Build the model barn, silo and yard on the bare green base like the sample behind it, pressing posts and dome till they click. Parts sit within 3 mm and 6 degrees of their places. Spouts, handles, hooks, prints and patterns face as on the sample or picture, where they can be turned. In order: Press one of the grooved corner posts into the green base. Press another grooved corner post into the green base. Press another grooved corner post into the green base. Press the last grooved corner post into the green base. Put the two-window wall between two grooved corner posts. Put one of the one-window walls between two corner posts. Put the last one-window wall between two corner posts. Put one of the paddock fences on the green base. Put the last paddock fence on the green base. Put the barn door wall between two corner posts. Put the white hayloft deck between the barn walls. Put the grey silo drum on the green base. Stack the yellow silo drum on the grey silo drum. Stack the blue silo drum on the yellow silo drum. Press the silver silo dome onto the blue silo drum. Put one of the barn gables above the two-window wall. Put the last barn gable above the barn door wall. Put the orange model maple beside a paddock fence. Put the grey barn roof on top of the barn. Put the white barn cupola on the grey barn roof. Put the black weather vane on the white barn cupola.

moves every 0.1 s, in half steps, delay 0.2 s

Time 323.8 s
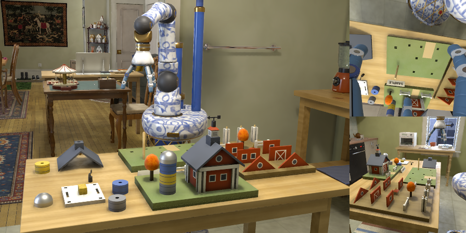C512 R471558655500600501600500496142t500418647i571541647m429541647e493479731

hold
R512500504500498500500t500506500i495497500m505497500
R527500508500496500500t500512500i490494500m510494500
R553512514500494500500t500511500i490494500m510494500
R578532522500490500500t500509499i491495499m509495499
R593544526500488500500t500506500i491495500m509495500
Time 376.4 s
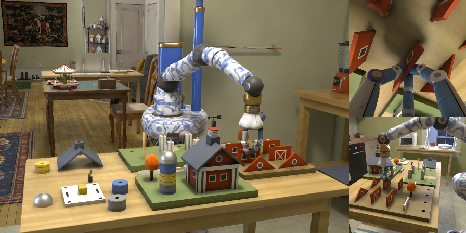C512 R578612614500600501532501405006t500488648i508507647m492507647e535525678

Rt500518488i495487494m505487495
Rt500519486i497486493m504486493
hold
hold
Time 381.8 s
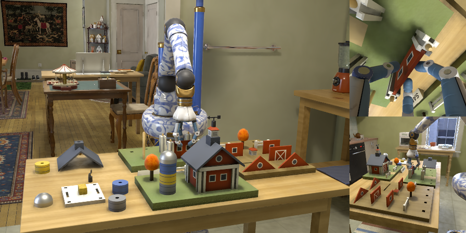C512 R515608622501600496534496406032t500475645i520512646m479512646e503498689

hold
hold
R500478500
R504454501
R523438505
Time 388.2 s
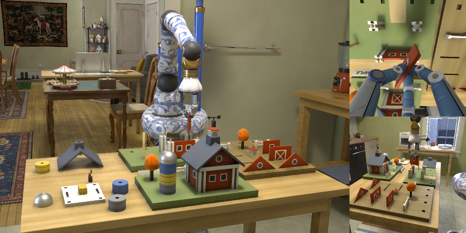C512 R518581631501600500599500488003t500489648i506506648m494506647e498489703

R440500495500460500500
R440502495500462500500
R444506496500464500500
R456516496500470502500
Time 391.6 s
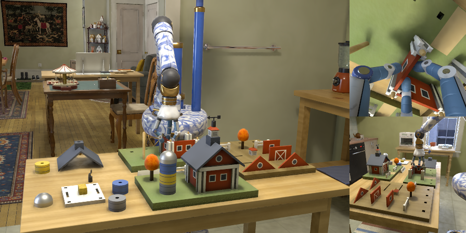C512 R498608629497600501594502535027t500478642i519508644m480509645e489496692

Rt500503503i498500503m501500501
hold
hold
Rt500501500
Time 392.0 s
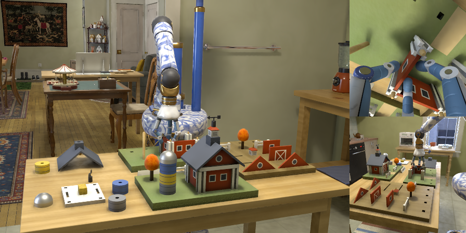C512 R498608629497600501594502535031t500476647i521512647m480512646e489496692

hold
hold
R498478500
R504458501500502500500
R527448506500512500500
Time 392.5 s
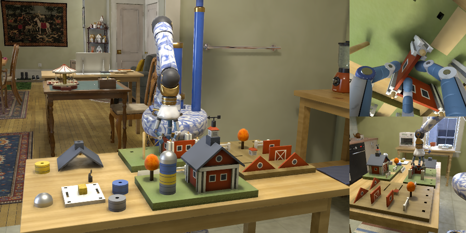C512 R498608629497600501594502535030t500477647i520512647m480512647e489496692

R557452510500522500500
R581464514500532500500
R590476517498538498500
R594484518498540498500
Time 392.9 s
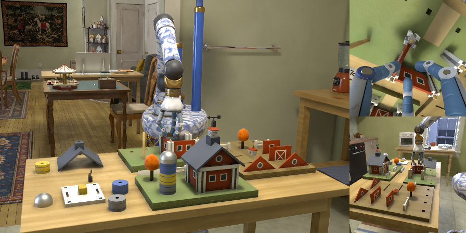C512 R503599630497600501596502528030t500477647i520512647m480512647e492492696

R594488518500540498500
R594494518500540500500
R596500518500540500500
R596504518500538498500
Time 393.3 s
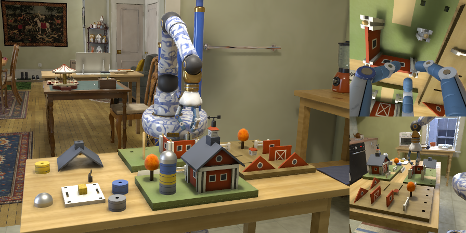C512 R522595633498600501600502500030t500477647i520512647m480512647e500491699

R594508518500538498500
R594510518498540498500
R594510518498540498500
R594510518498540498500
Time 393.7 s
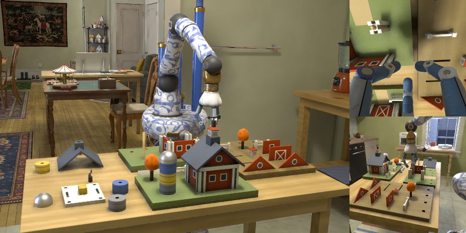C512 R542595637498600501596502472030t500477647i520512647m480512647e509493698

R592510518500540498500
R594510518500540498500
R594510518500540498500
R594510518498540500500
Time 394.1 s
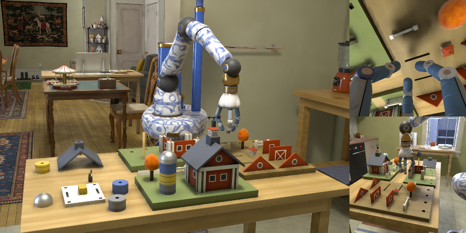C512 R562597640499600501584502446030t500477647i520512647m480512647e519496697

R594510518498540500500
R594510518498538498500
R594510518498538498500
R592510518498540498500
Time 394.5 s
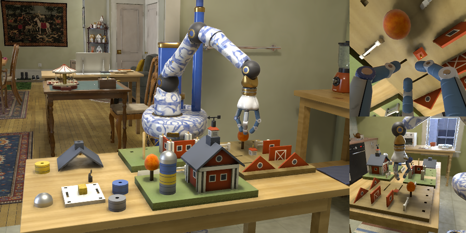C512 R582600644498600501565502424030t500477647i520512647m480512647e532502696

R588512517500538498500
R571516512500530498500
R549518509500520498500
R523512505498510498500
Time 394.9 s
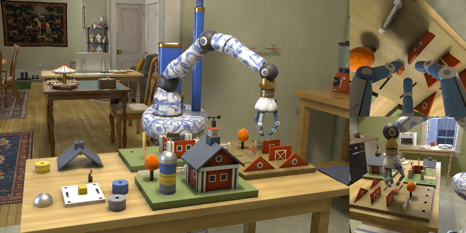C512 R601602647499600501541501409030t500477647i520512647m480512647e544511696

R508504501
R500500500
hold
R498502500
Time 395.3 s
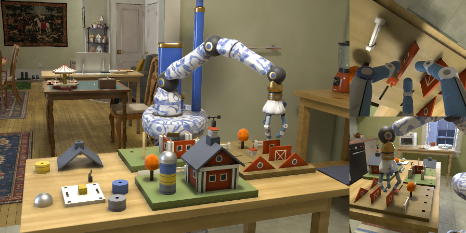C512 R608604649500600500532500405030t500477647i520512647m480512647e548515697

R502514500
R504526501
R504534499
R500534500
R498522500
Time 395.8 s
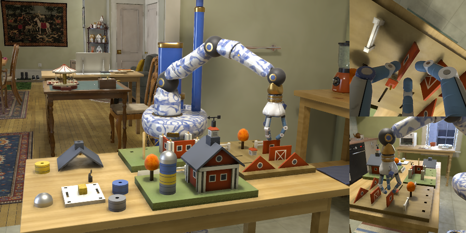C512 R608607649500600500533500405030t500477647i520512647m480512647e549517696

R500508500
hold
hold
Rt500515500i491494501m509494501
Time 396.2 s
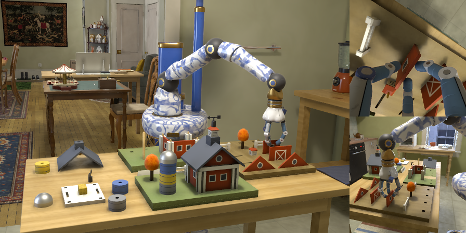C512 R609612649500600500533500405030t500477647i520512647m480512647e550519695

hold
Ri490494500m510494500
Rt500505499i492495498m509495498
Rt500507497i488492495m513492495
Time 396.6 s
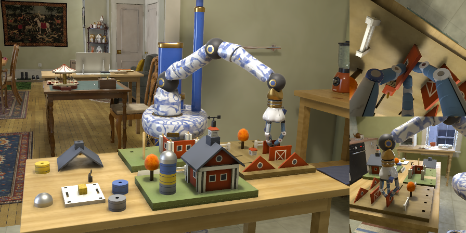C512 R609612649500600500533500405013t500489648i513508648m486508648e550519695

Rt500510496i487490494m513490494
Rt500513494i491491496m508491496
Rt500516492i495492497m505492497
Rt500518490i496491497m503491497
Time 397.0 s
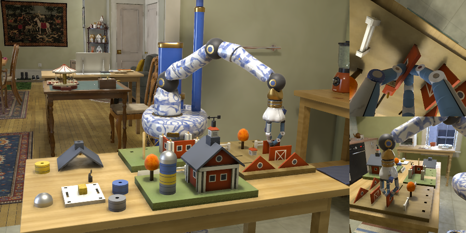C512 R609612649500600500533500405004t500489648i507506648m493506648e550519695

Rt500520488i497491497m503491497
hold
hold
R500496500
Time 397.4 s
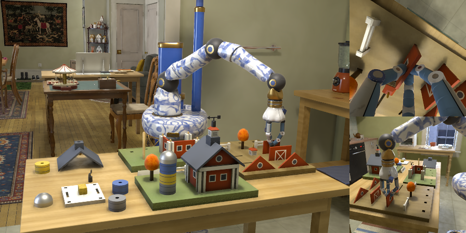C512 R609612649500600500533500405004t500490648i507507648m493507648e550519695

R500492500
R500476500
R496456499500498500500
R480432499500488500500
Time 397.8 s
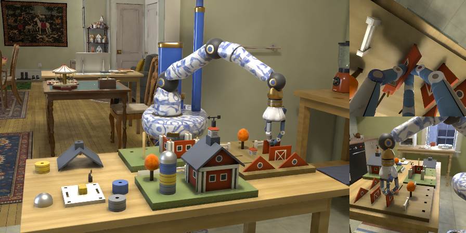C512 R609611648500600500533500405004t500490647i507507649m493507648e550518695

R460416496502478500500
R442418494502470500500
R433430490500464500500
R427446489500462502500
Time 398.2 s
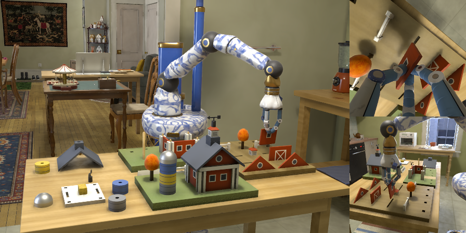C512 R603596648500600500542500409004t500491647i507507649m493507649e545511697

R425458491502460502500
R425468491502460500500e454464511
R426472491500460500500
R426476491500460502500
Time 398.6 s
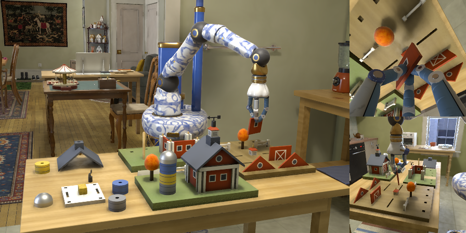C512 R588586646500600501566500425004t500491647i507507649m493507649e533501699

R427482489502460502500
R427488489502460500500
R426494491500460500500
R426496491500460500500
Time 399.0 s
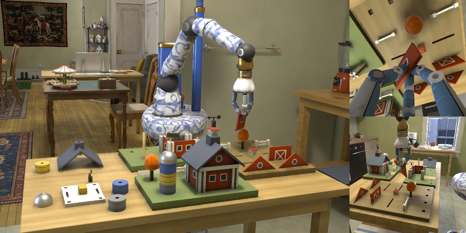C512 R573582644500600501585500447004t500491647i507507649m493507649e523494702

R426500491500462502500
R427502489500462502500
R426500491500460500500
R425500491500460500500
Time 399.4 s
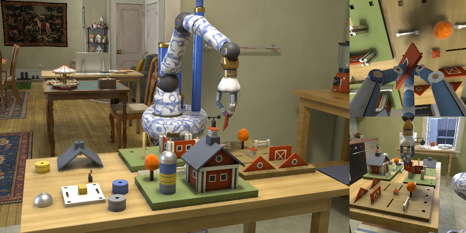C512 R558581643500600501596500473004t500491647i507507649m493507649e515490704

R425500491500460500500
R426500491500460502500
R426500491500460502500
R426502491500460500500
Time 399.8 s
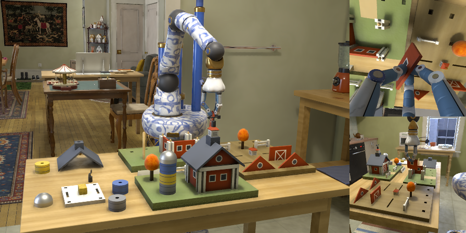C512 R542582641501600501600499501004t500491647i507507649m493507649e507488706

R430504492500462500500
R447514492500470502500
R464526495500480502500
R482522497
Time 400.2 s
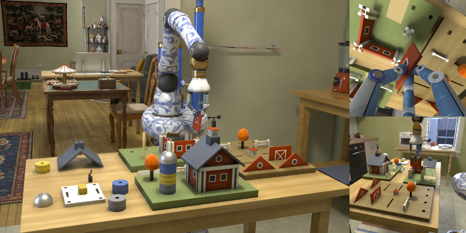C512 R527582639501600501596499529004t500491647i507507649m493507649e501486708

hold
R500498502500500500500
hold
hold
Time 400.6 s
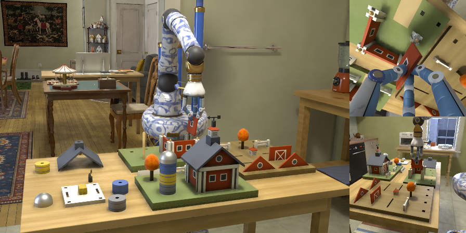C512 R524586639500600501594499535004t500491647i507507649m493507649e500487707

R500502500503500494500
R498504500506500489500
R496504497508500485500
R496504497506500485500
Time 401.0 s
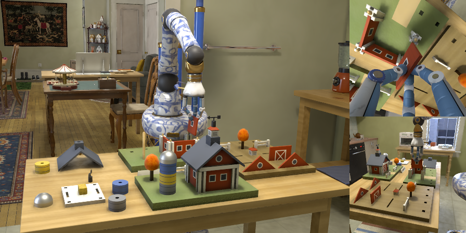C512 R524586639502600502594498535004t500491647i507507649m493507649e499487706

R498502500503500490500
hold
R500500500
hold
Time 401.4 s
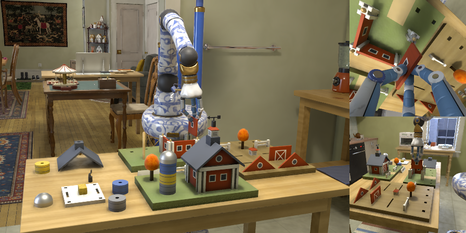C512 R524587639511599506593487534004t500491647i507507649m493507649e497488705

hold
hold
R500504500
R500510500
R500516500
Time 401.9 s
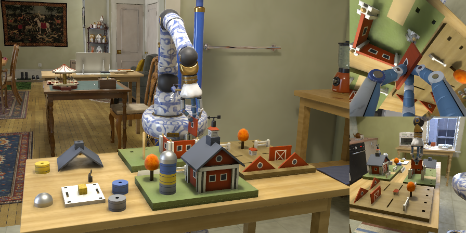C512 R524587639511599506593487534004t500491647i507507649m493507649e497488704

R500518500
R500512500
hold
hold
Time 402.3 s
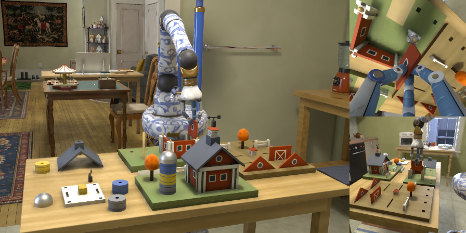C512 R524590639511599506593487534004t500491647i507507649m493507649e497488703

R500522500
R500546500
R500564500
R500566500
